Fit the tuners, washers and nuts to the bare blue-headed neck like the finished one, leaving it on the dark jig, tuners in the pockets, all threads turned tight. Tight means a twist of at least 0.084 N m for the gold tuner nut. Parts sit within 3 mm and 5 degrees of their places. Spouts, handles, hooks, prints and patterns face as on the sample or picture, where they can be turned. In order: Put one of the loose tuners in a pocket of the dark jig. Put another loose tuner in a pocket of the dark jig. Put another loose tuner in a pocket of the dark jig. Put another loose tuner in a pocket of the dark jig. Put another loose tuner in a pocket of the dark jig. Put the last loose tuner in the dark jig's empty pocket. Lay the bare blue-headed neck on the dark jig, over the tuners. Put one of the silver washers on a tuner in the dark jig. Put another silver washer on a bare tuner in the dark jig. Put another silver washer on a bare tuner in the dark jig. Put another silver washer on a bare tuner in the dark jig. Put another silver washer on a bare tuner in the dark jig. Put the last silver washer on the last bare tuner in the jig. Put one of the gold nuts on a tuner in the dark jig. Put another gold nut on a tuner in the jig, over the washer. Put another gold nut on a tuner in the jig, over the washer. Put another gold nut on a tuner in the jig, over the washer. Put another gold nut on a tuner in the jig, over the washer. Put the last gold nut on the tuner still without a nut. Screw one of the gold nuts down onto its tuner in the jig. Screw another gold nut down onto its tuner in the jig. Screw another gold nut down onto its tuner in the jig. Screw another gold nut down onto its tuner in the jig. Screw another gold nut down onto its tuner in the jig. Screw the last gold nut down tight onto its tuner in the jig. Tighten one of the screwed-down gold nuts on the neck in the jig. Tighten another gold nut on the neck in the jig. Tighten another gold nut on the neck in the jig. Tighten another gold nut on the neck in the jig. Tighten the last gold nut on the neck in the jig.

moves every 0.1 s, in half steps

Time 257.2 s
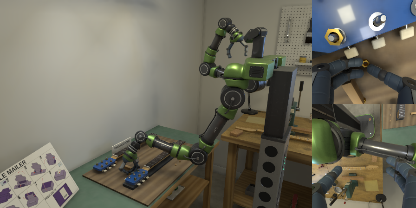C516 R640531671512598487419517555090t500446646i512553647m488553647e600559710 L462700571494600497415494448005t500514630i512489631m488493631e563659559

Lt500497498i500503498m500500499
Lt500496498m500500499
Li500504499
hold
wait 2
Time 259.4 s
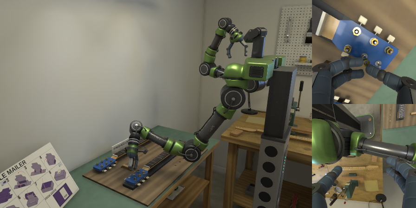C516 R640531671512598487419517555090t500446646i512553647m488553647e600559710 L469683556499600493484493401002t500511629i512490631m488494630e553655559

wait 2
L503502500
L503506500503500500500
L503512500
L503514500
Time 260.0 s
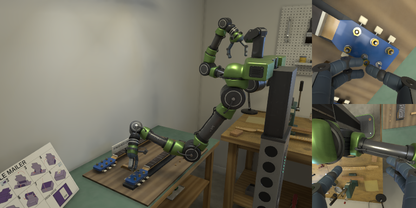C516 R640531671512598487419517555090t500446646i512553647m488553647e600559710 L469684556499600493485493401002t500511629i512490631m488494630e553655559

L502514501
L502514501
L500514500
L501514498
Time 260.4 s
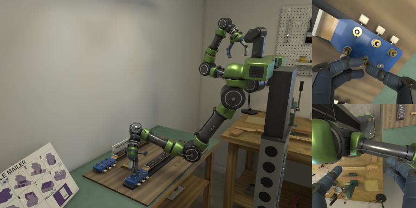C516 R640531671512598487419517555090t500446646i512553647m488553647e600559710 L469687557499600494485494401002t500511629i512490631m488494630e554655559

L501514498
L503514500
L503510500
hold
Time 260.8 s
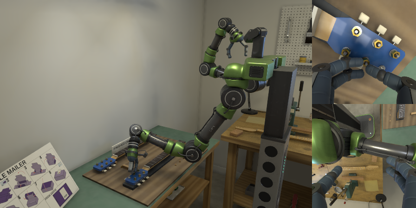C516 R640531671512598487419517555090t500446646i512553647m488553647e600559710 L469689556499600494485494401002t500511628i512490631m488494630e554655559

L503498500
hold
hold
hold
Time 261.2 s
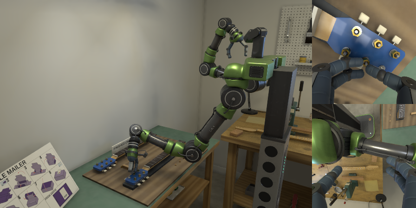C516 R640531671512598487419517555090t500446646i512553647m488553647e600559710 L469689556499600494485494401002t500511628i512490631m488494630e554655559

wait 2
Lt500499500
Lt500499500i500501500
Lt500501500i500499500m500499500
Lt500503500i500497500m500497500
Lt500504500i500495500m500496500
Lt500505500i500494500m500493500
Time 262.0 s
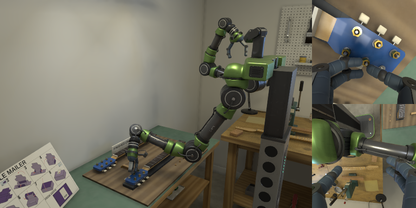C516 R640531671512598487419517555090t500446646i512553647m488553647e600559710 L469689556499600494485494401007t500514629i512488631m488492630e554655559

Lt500503501m500493501
hold
L501496498
L503486500m500498500
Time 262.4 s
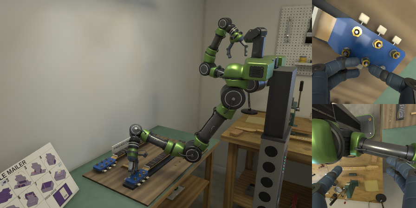C516 R640531671512598487419517555090t500446646i512553647m488553647e600559710 L469689556499600494485494401015t500517630i512484631m488485630e554655559

L503476500i500500499m500499500
L503468500
L497468508t500504500i500496500m500496500
L478478536i500496500
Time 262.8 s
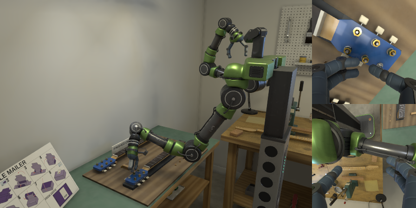C516 R640531671512598487419517555090t500446646i512553647m488553647e600559710 L469685557499600494485494401017t500518630i512483631m488484630e554655559

L456490570
L431500611499500502500m500498500
L415508636
L410518647499500502500
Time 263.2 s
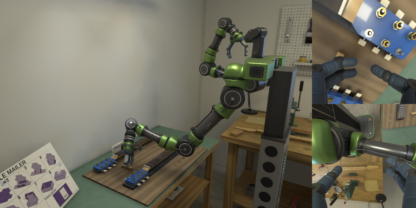C516 R640531671512598487419517555090t500446646i512553647m488553647e600559710 L460684571499600493485493401023t500521630i512480631m488480630e544647566

L414530641
L435550609
L458564574
L481554536
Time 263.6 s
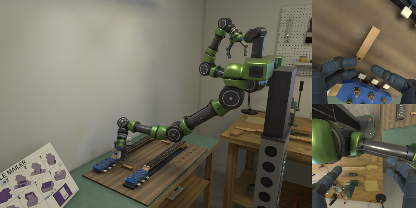C516 R640531671512598487419517555090t500446646i512553647m488553647e600559710 L448691590499600492485492401023t500521630i512480631m488480630e531632578

L494532515
L500512503
hold
hold
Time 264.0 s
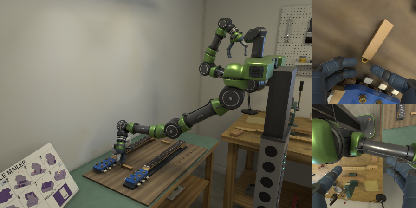C516 R640531671512598487419517555090t500446646i512553647m488553647e600559710 L447695592499600493485493401023t500521630i512480631m488480630e530629579

hold
hold
L502500497
L501504496
L501508496
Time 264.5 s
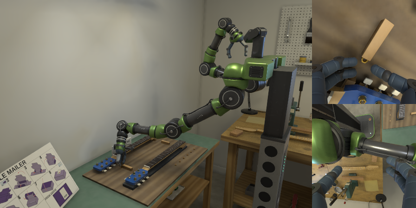C516 R640531671512598487419517555090t500446646i512553647m488553647e600559710 L447696592499600493485493401023t500521630i512480631m488480630e530629579

L502510497
L504510498
L504510498
L504510498
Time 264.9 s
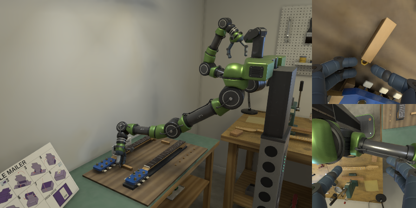C516 R640531671512598487419517555090t500446646i512553647m488553647e600559710 L447698591499600493485493401023t500521630i512480631m488480630e529628579

L503510500
L503510500
L503510500
L504508498
